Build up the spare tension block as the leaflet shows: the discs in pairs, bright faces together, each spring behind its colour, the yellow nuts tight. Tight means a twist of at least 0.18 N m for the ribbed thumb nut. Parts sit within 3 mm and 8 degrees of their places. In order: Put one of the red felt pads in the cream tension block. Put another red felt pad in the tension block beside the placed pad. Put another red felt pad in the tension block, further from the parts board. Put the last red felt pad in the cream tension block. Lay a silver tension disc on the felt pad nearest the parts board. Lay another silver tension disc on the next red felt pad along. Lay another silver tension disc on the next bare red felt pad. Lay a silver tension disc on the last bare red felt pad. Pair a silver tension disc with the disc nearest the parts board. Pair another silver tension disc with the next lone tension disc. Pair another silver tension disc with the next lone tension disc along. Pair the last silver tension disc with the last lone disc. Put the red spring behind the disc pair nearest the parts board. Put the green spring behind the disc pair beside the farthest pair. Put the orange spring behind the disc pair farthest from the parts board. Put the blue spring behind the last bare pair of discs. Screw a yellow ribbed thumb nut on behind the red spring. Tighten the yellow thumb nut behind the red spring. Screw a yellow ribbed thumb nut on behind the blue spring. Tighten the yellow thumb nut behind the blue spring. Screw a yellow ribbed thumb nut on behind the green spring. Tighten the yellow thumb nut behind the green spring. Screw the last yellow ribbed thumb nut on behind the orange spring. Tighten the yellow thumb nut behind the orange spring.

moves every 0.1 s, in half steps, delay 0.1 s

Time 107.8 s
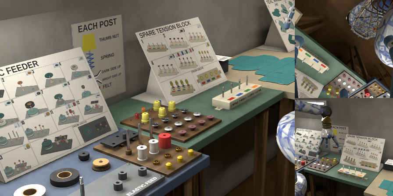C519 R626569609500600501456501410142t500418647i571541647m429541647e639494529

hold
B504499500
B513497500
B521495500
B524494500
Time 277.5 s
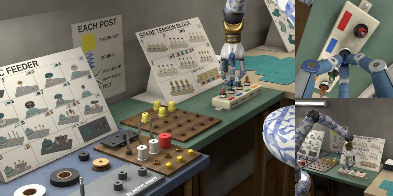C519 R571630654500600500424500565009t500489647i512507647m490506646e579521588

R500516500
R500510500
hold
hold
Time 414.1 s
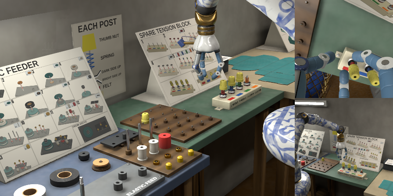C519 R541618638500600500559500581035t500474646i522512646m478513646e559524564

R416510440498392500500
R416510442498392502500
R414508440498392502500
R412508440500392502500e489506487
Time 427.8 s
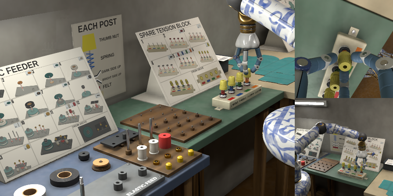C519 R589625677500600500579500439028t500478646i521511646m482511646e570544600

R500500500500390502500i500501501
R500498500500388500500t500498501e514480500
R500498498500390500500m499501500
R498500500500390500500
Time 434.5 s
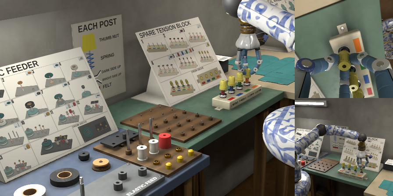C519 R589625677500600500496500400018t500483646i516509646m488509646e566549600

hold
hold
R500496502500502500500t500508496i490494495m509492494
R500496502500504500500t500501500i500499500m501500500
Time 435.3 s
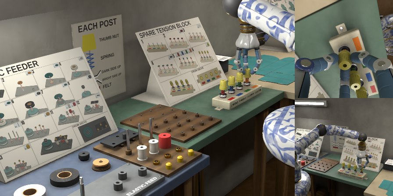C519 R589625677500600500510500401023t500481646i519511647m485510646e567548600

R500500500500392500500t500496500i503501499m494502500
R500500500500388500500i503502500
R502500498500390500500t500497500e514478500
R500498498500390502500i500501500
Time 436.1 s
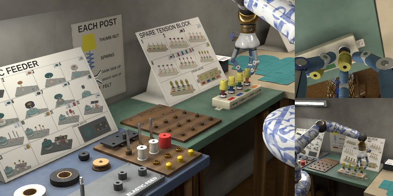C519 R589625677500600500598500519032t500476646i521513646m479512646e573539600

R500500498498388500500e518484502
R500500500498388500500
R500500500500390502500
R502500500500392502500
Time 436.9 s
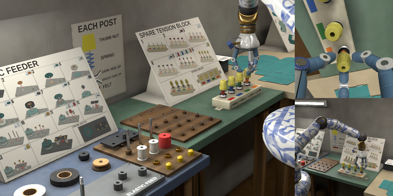C519 R589625677500600500471500596032t500476646i521513646m479512646e583531601

R500500500500390502500
R500500500500388500500e522488504
R500498500498390500500
R500500500498390500500
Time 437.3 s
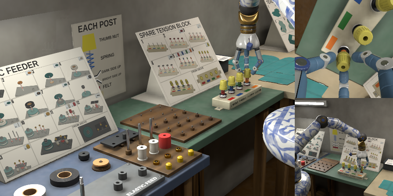C519 R589625677500600500410500543032t500476646i521513646m479512646e589528603

R500500500500390500500
R500500500500388502500i501499500
R500500498500388502500e524494505
R500498500500390500500
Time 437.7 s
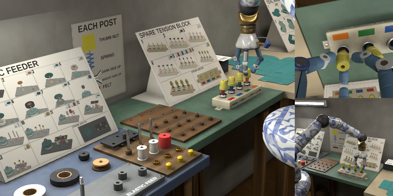C519 R589625677500600500408500461032t500476646i520512646m479512646e595526604

R498498500500390500500
R500500500500398500500
R500500500500438500500
hold
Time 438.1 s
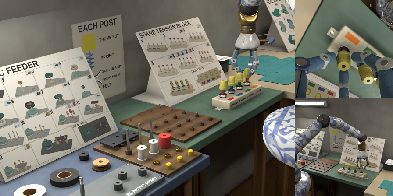C519 R589625677500600500454500411032t500476646i521512646m479512646e599525605

hold
R500500500500500500500
hold
Rt500502500i498499500m502499500
Rt500504500i497498500m504498500
Rt500504500
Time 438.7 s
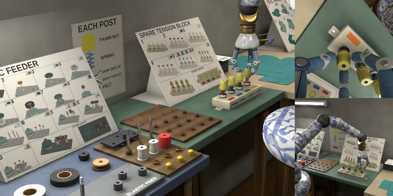C519 R589625677500600500455500411029t500477646i519511646m481511646e599525605

Rt500504500i496498500m504498500
Rt500504500i496498500m504498500
Rt500499500m504498500
Rt500499500i501500500m504497500
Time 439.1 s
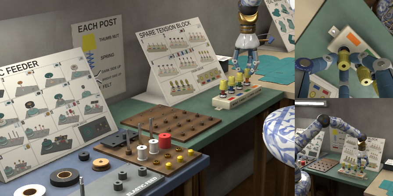C519 R589624677500600500455500411022t500480647i517510647m485509647e599525605

R500500500m502499500
Rt500508497i492495496m507496496
Rt500513495i485492493m513493492
R502500500500508500500t500509497i489494496m509495495
R500498500500546500500t500509497i488494495m510494495
R500498498500588500500t500510496i487492493m512493493
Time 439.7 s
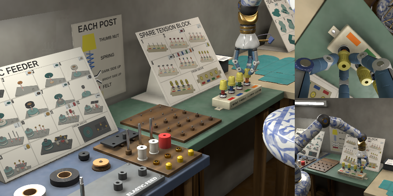C519 R589625677500600500449500414019t500482646i516509646m487508646e599526605

R502500498500608500500t500512495i484491492m514492492
R500500498500610500500t500514493i483490490m517491490
R500500498500610500500t500515492i482489489m519490488e466508494
R500500498500610498500t500516492i481489489m520490488
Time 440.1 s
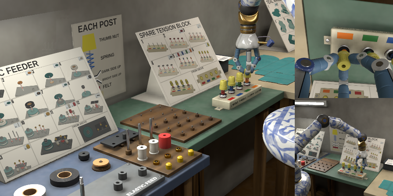C519 R589625677500600500403500476018t500482646i515509646m486507646e593527604

R500498496500612498500
R500498496500612500500
R498498496500612500500
R498498496500610500500
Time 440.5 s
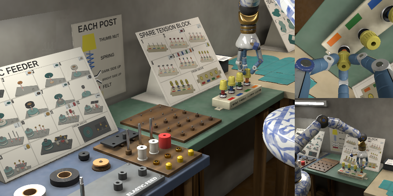C519 R589625677500600500418500557018t500482646i514510646m486507646e587529602

R498498496500610500500e469516492
R496498496500612500500i482487489m521491488
R496498498500610498500
R496498498500608500500
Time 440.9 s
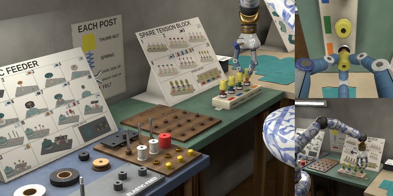C519 R589625677500600500487500599018t500483646i514510646m486508646e581533601

R496498498500610500500
R496498498500612500500
R494498499500610500500e472520495
R494498499502610500500
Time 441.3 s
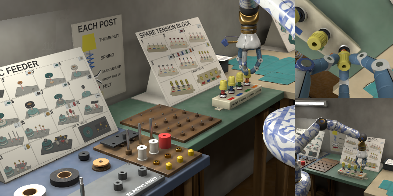C519 R589625677500600500565500576018t500483646i515510646m486508646e576536601

R496498500502610498500t499514493i481487487m521490487
R496498502500610500500
R496498502500610500500e480526500
R496498502500610500500
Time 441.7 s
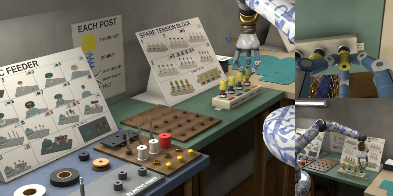C519 R589625676500600500600500503018t500483646i515510646m486509646e571541600

R498498502502608500500
R498498502502610500500
R498498502500610500500e484524500
R500498502500610500500
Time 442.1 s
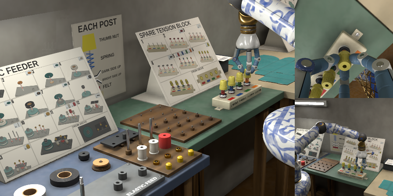C519 R589625676500600500570500428018t500483646i516510646m487509646e568545600

R500496502500612498500
R500496502500604498500
R500498502500564500500
R500498500502524500500
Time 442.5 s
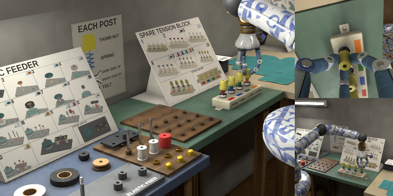C519 R589625677500600500501500400018t500483646i516509646m487509646e566549600

hold
R500496500500500500500t499511495i482490490m516491491
Rt499508496i484492492m513493493
Rt499506497i488494494m510495495
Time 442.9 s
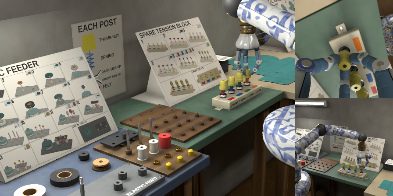C519 R589625677500600500496500400018t500483646i516510646m487509646e566549600

R500496500500502500500t500502499i496497498m504498498
R500496500500504500500t500500499i501500500m500500499
R502496500500498500500t500499500i501500500m499501500
R502498500500486500500t500499500i501501500m499501500e500502500
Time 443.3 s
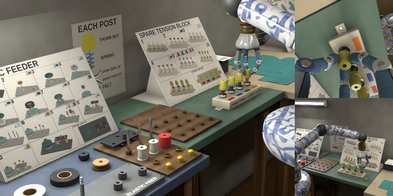C519 R589625677500600500495500400021t500482646i518510647m486510646e566548600

R500500498500448500500t500498500i502501500m499501500
R500500498500410500500t500495500i503502500m495503500
R500500500500394500500t500496500m494503499e510484501
R500500500500390500500m495502500
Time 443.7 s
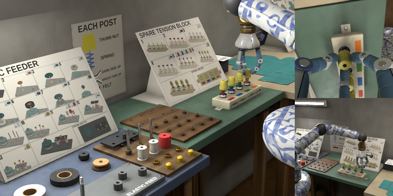C519 R589625677500600500532500405025t500479646i519511647m484511647e567547600

R498500498498388500500t500499500m497500500
R500498500498390502500e516480502
R500498500500390502500
R500500500500390500500
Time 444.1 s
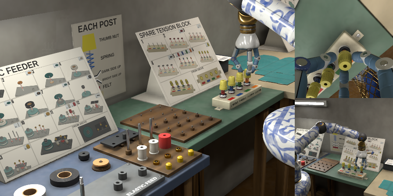C519 R589625677500600500595500469032t500477646i521512647m479512646e571541600

R500500498500388500500e516482502
R500500500500390500500
R500500498500390500500
R502498498498390500500
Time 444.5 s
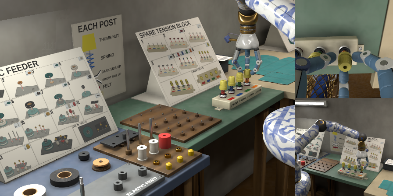C519 R588625677500600500586500551032t500476646i521512647m479512646e575537600

R500498500498390500500e520484504
R500500500498388502500
R500500500500390502500
R502500500500390502500
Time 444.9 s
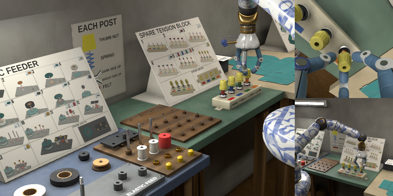C519 R589625676500600500520500598032t500476646i521512647m479512646e580533601

R500498500500390500500e522486502
R500498500500388500500
R500500500498390500500
R500500500498390500500
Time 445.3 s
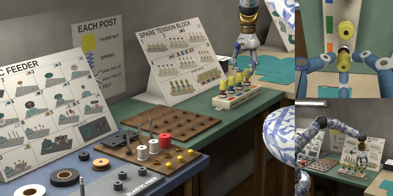C519 R589625676500600500441500581032t500476646i521512647m479512646e586530602

R500500500500390500500
R500500500500388502500e524488505
R502498500500388502500
R500500498498388500500i502499500
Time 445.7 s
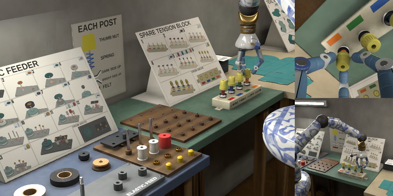C519 R589625677500600500401500510031t500476646i519513646m479512646e592527603

R500502498500390500500
R500500500500390500500
R500498500500390500500
R500498500500398500500e520498504
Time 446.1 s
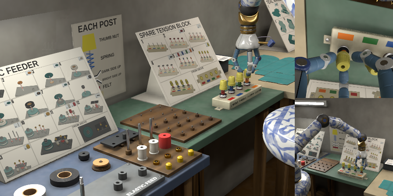C519 R589625677500600500425500433032t500476646i521512647m479512646e598525604

R500500500500436502500
R500500500500476500500
R500500500500496500500
hold
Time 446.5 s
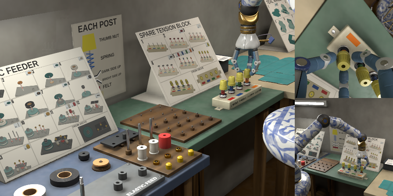C519 R589625677500600500457500410032t500476646i521512647m479512646e599525605

Rt500502500i497499500m502499500
Rt500504500i496498500m504498500
Ri496498500
Rt500504500i496497500m504498500
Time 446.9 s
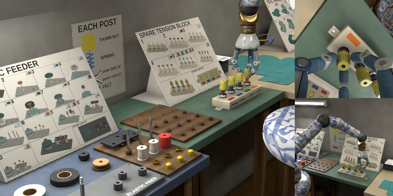C519 R589625677500600500457500410026t500479646i518511647m482510646e599525605

Rt500504500i496497500m504498500
Rt500499500i496497500m504498500
Ri500500499m504498500
Rt500501500i498499499m501499500
Rt500508497i490495495m508495496
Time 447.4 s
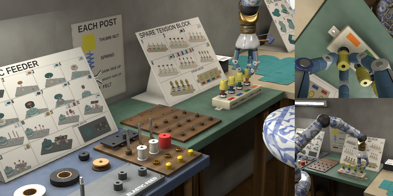C519 R589625677500600500457500410021t500480647i516509647m485509647e599525605

Rt500514494i483490491m514492491
R500500500500508500500t500512495
R500498500500546500500i485491492
R500498500500588500500m512492493
R500498500500608498500t500512494m513491492
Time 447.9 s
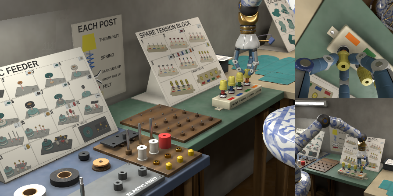C519 R589625677500600500437500422018t500481646i515508646m487508646e597526604

R500498500500612498500t500514494i483490490m515490491
R502498498500610500500t500516493i481489489m517489490
R502498498502610500500t500516492i480489488m518489489e469508492
R500498498500610498500i481488488m519489488
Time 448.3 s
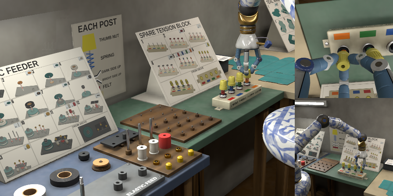C519 R589625677500600500401500485018t500482646i514509646m486508646e593527604

R500498498500610498500m519488488
R500498496500612500500
R500498496500612500500
R500498496500610500500
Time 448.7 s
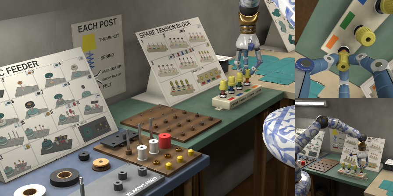C519 R589625677500600500430500571017t500482646i513509646m486509646e586530602

R498498496500610500500e469514492
R498498496500612500500
R498498496500610498500
R498498496500610498500
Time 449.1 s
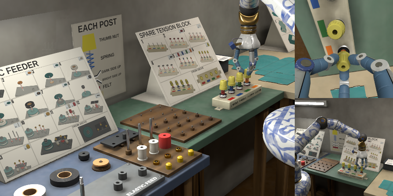C519 R589625677500600500505500600017t500483646i513509646m486509646e580534601

R496498496500610500500
R496498496500610500500e474520495
R496498498500612500500
R496498498500610500500
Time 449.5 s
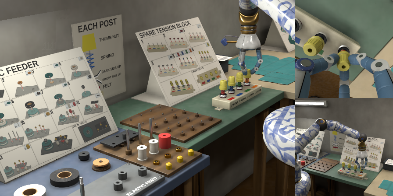C519 R589625677500600500578500563017t500483646i514510646m487509646e575538601

R496496498502608500500
R496496500502610500500e478522496
R496496500500610500500
R496496500500610500500
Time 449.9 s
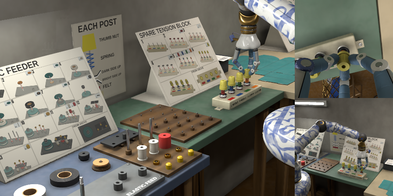C519 R589625677500600500599500485018t500483646i514510646m487509646e571542600

R496498500500612500500
R496496500500610500500e482524498
R496496502500610500500
R498496502502610500500
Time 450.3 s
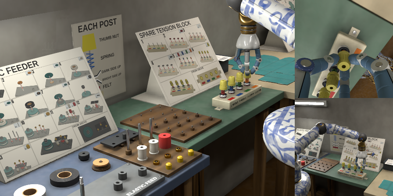C519 R589625676500600500555500417017t500483646i514509647m487509646e567547600

R498496502502604500500
R498496502500564500500i480486487m517486488
R498496502500524500500
hold
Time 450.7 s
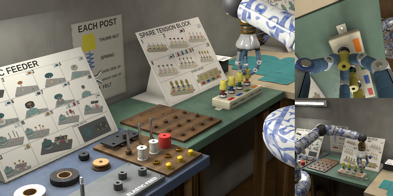C519 R589625676500600500498500400017t500483646i515509647m487509646e566549600

hold
R500496502500502500500t500511495i484490491m513489492
Rt500504499i494496498m504496498
R500496502500496500500t500499500i501500500m499500500
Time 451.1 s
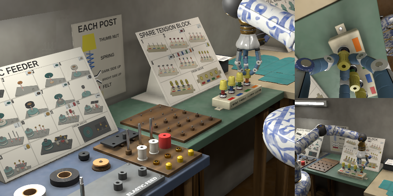C519 R589625676500600500496500400018t500482646i515509647m487509646e566549600

R500496502500484500500t500499500i501501500m499501500
R500498500500448500500t500498499i501501499m499501499e502494500
R500500500500408500500t500498499i501500499m498501499
R500500500500390502500t500495500i505501499m495503500
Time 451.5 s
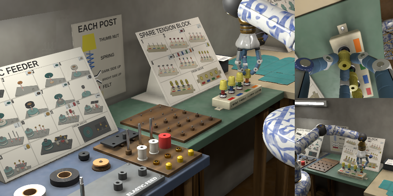C519 R589625677500600500514500401022t500481646i517512647m485510647e566548600

R500500500500390502500m494502500e512482499
R500500498500390500500t500497501
R500500500500388500500i501500500m497500500
R502498500500390500500
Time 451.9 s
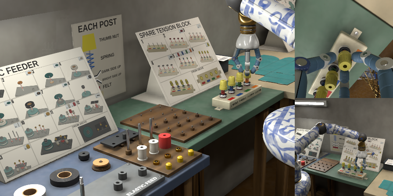C519 R589625677500600500588500453032t500476646i521512647m480512646e570543600

R500498500500390500500e514482502
R500500498498390500500
R500500498498390500500
R500500498500392502500
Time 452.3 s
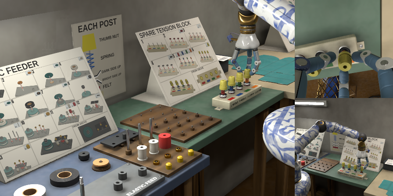C519 R589625677500600500597500524032t500476647i521512646m479512646e573540600

R500500500500390502500
R500498500500388500500e518484502
R500498500500388500500
R500500498498392500500
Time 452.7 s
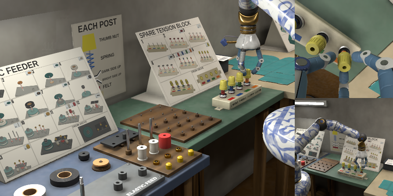C519 R589625677500600500547500588032t500476647i521512646m479512646e577535601

R502500500498392500500
R500500500500390500500
R500500500500390502500e522486504
R500498500498392502500
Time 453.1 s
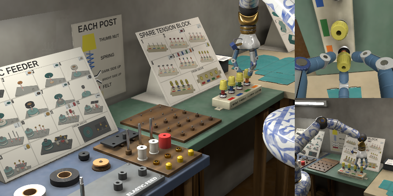C519 R589625676500600500457500590032t500476647i521512646m479512646e584531602

R500500500498390500500
R502500500500390500500
R500498500500396500500
R500500500500438500500
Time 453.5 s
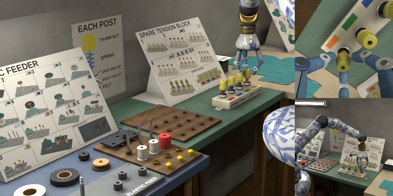C519 R589625677500600500404500529032t500476647i519512646m479512646e590528603

R500500498500478500500
Ri504500501
hold
Rt500503500i501498501m502499500
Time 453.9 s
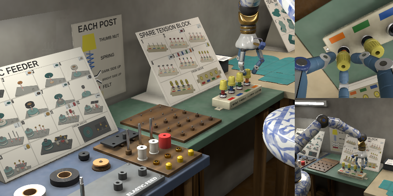C519 R589625677500600500401500511031t500476647i518512646m479512646e591527603

Rt500505500i498497501m503498501
Rt500505500
Rt500505500i496497500m504498500
Rt500505500i495497500m505497500
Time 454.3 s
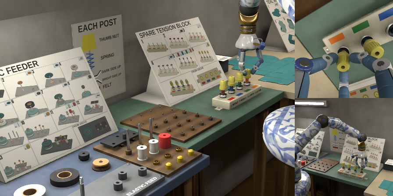C519 R589625676500600500401500511023t500481647i516509647m482510647e591527603

Rt500500499i495497500m505497500
Rt500503498i496498498m504498498
Rt500510495i489494493m511493493
Rt500516493i483490489m518489489
Rm517490490
